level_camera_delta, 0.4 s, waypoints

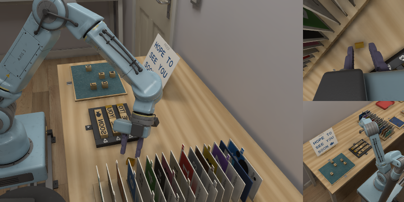R -17 595 574, -14 87 -47, -96 0 29, 34. Camera 632, 3 58 82, 100 -5 0

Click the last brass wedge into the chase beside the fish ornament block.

R500526502499500500500
